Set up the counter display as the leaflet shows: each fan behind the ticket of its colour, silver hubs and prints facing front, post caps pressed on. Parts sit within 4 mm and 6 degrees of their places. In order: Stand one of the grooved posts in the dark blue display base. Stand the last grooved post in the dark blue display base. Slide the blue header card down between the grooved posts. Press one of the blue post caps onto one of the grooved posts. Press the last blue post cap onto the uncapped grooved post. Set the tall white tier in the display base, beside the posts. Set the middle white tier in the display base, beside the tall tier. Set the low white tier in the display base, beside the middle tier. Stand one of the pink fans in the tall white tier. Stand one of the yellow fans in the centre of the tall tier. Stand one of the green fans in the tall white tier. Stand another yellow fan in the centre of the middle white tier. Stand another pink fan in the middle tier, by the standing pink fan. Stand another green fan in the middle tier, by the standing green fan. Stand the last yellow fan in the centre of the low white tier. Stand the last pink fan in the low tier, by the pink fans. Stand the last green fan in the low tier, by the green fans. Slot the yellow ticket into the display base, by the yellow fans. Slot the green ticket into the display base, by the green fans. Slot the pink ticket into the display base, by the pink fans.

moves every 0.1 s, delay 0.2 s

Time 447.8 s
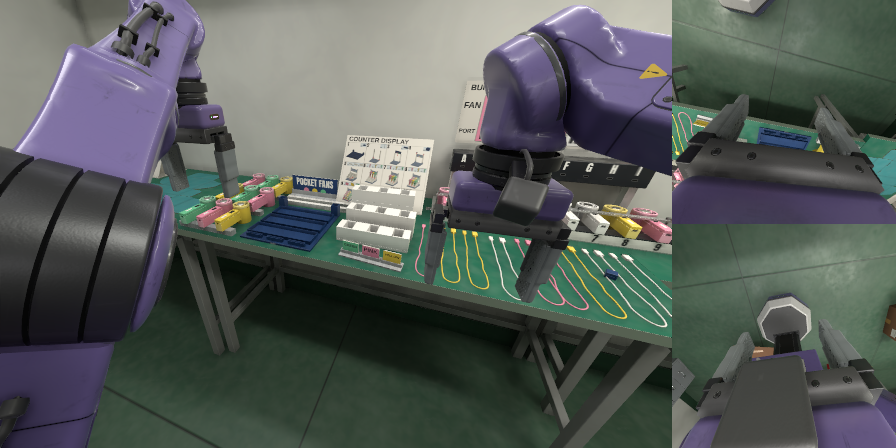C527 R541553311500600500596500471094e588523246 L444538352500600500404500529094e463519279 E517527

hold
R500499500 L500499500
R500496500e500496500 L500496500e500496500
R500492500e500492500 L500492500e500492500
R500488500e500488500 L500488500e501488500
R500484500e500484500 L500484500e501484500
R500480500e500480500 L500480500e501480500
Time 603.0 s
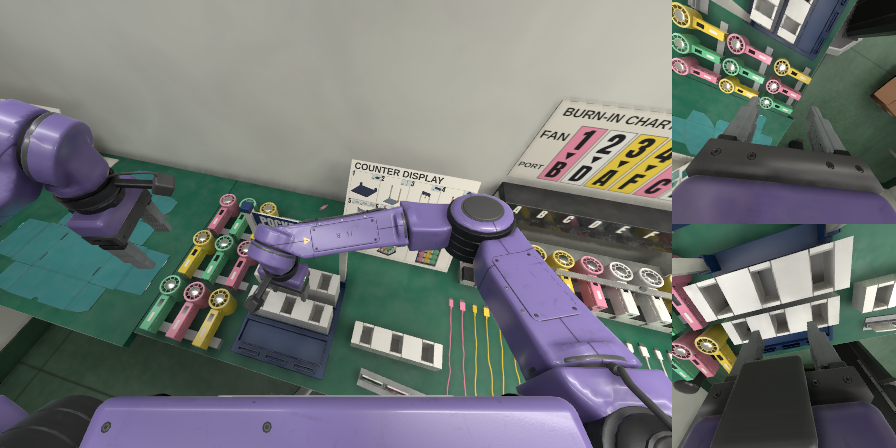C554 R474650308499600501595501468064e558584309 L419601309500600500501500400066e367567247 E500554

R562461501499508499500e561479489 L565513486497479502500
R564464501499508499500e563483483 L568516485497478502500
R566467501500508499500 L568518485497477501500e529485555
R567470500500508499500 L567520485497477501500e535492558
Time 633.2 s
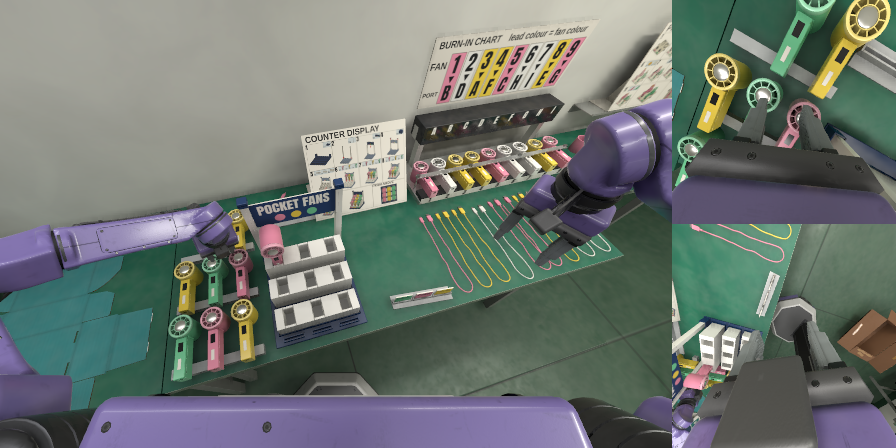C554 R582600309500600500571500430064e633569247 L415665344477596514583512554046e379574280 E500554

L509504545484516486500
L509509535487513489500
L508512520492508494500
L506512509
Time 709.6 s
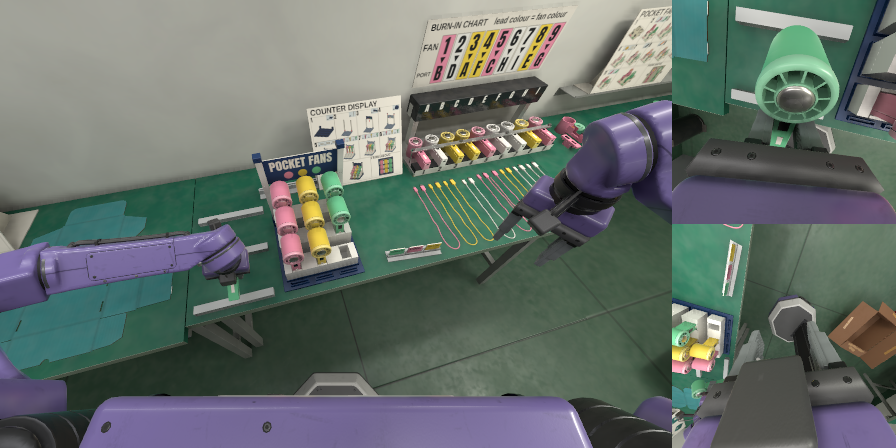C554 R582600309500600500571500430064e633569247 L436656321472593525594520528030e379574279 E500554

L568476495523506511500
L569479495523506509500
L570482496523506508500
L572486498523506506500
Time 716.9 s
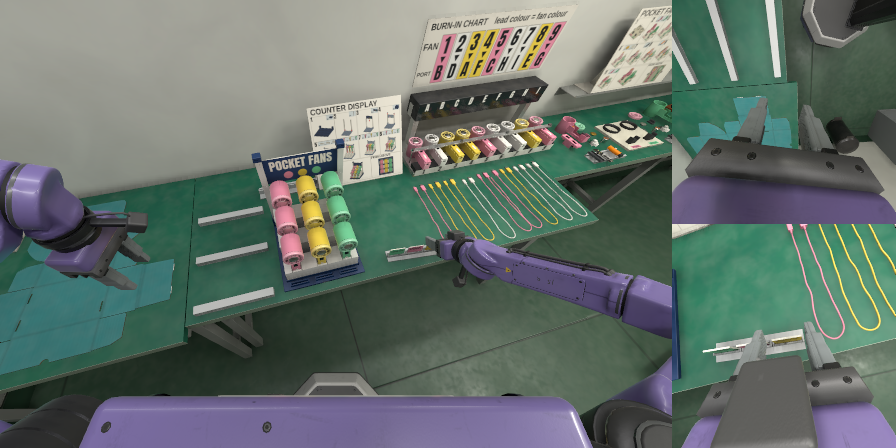C554 R580673359488571570599500516056e627585266 L405613301500600500500500400046e366581231 E500554

R502509502500499500500
R502517502
R501523501499499500500
R501524500
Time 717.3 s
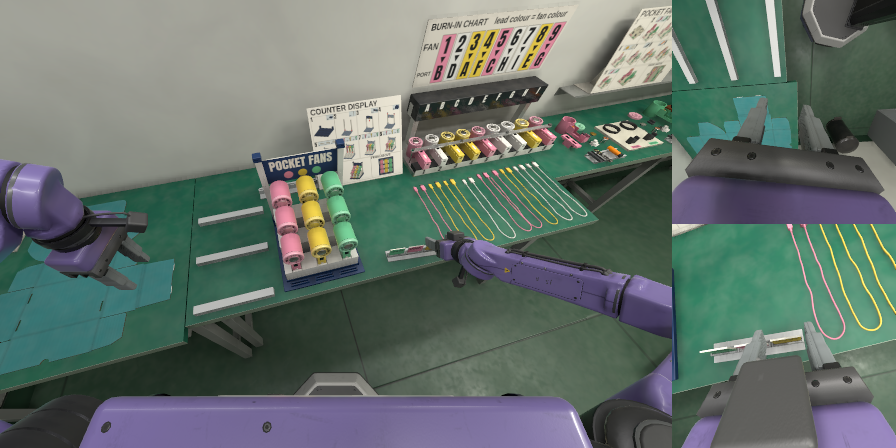C554 R580675360488571570599500517056e627585267 L405613302500600500500500400046e366581231 E500554

R500519500
R500511500
R500505499
hold
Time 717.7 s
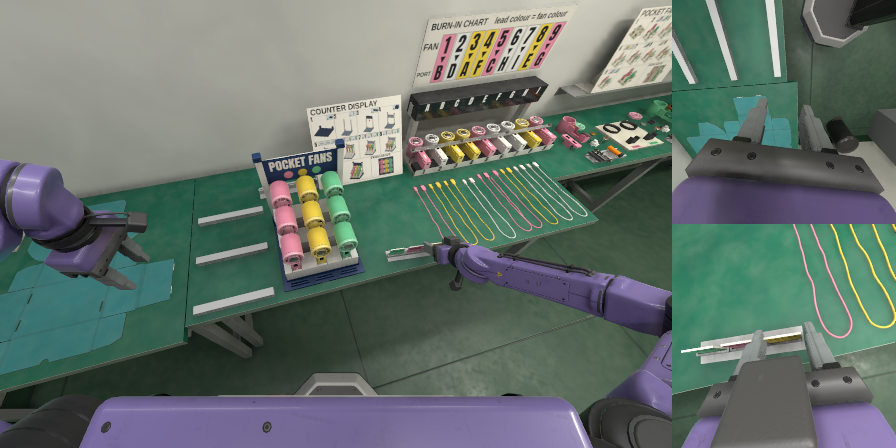C554 R580682360488571569598500517056e625588269 L405613301500600500500500400046e366581231 E500554

hold
hold
R500500500500500500460
R500500501500500500460
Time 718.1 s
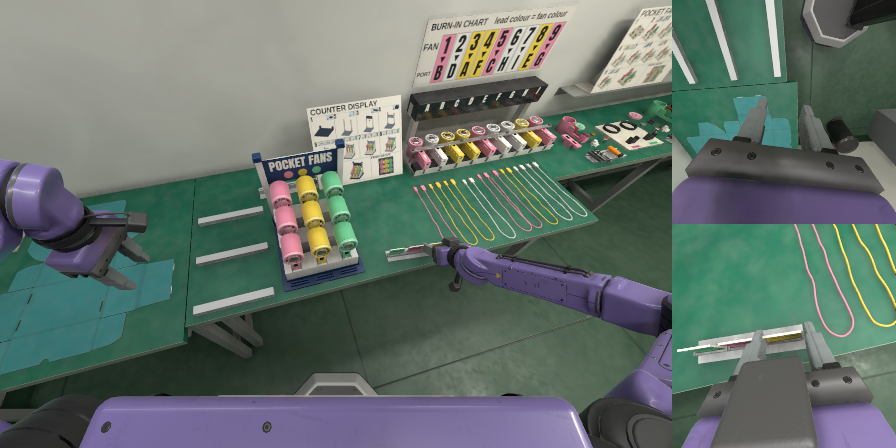C554 R580683360488571569598500517056e624589270 L405613302500600500500500400046e366581231 E500554

R501500500500500500490
R500500500500500500490
R500499500500500500490
R500495500
R500490499
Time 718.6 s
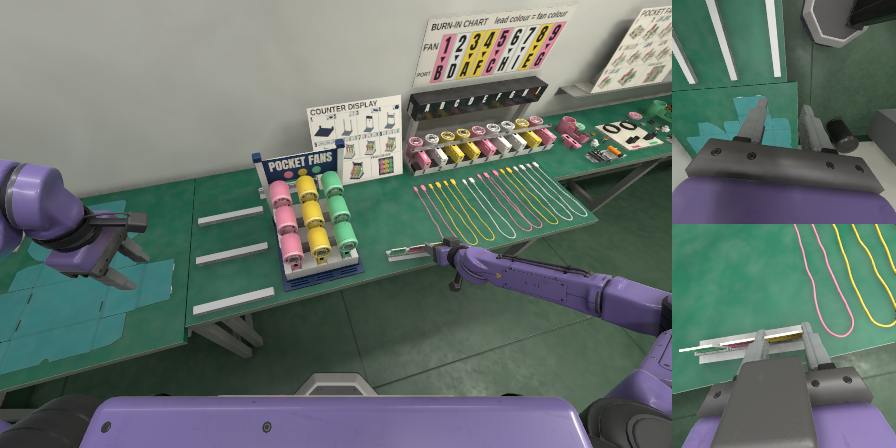C554 R580683360488571569598500517049e624589270 L405613302500600500500500400046e366581231 E500554

R497484495499499498500
R491481487496496497500
R479482474492491494500
R468487461488487491500e504484497
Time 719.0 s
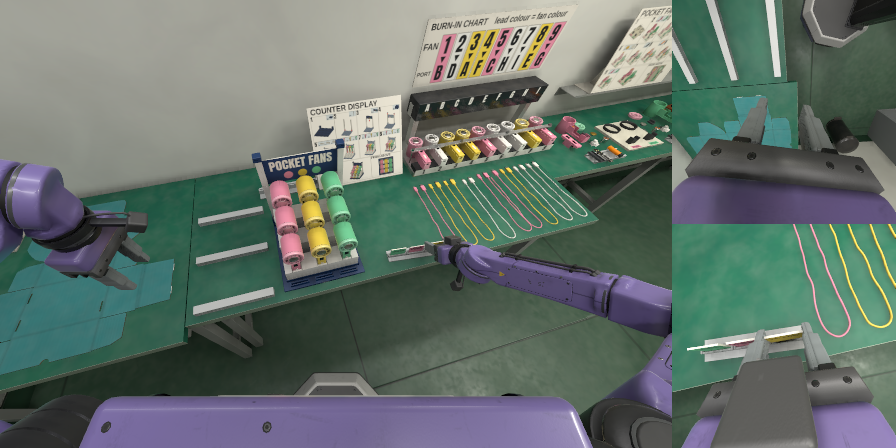C554 R579678358488572568598499519049e626586269 L405613301500600500500500400046e366581231 E500554

R454493454486484489500
R446497453485484489500
R438499458487486490500
R433500465489488492500
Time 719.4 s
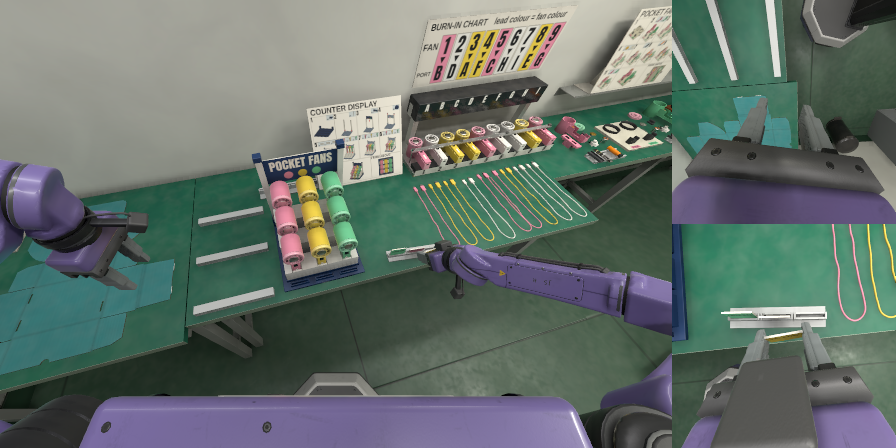C554 R566675344487583555593492536049e626581270 L405613302500600500500500400046e366581231 E500554

R429501473492491495500e468505545
R427501480e462510546
R425500488500498501500e457517543
R425499494504501503500e452518541
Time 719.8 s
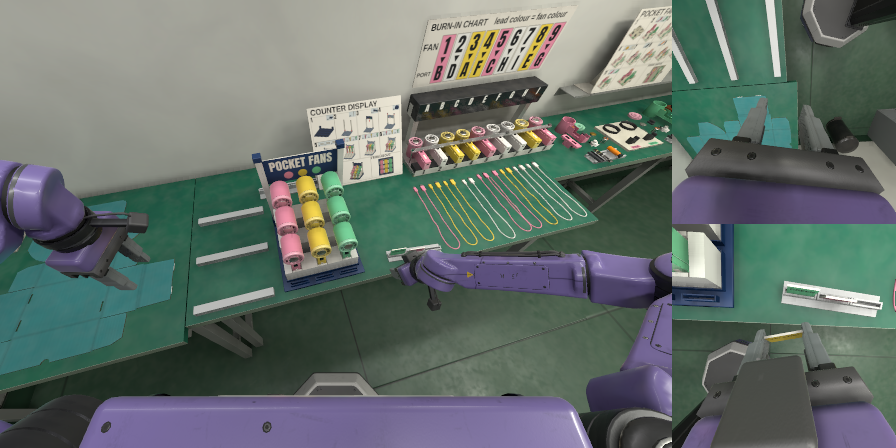C554 R542675333487589544588489547049e616582284 L405613301500600500500500400046e366581231 E500554

R424498498507505506500e448522536
R425497502510508508500e446525530
R425495504513511511500e444527524
R429495505514512513500e443527518
